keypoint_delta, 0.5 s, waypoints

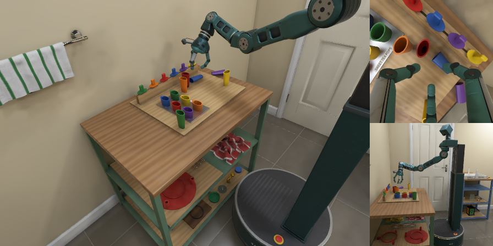R 28 539 1136, -24 97 10, 57 5 82, 54, tips 0 -35 152, 31 18 152, -31 18 152. Base. Camera 679, -4 65 76, 100 6 0

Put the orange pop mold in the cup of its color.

R491490491500500505498501495t500500500i500500501m500500501 B500500500
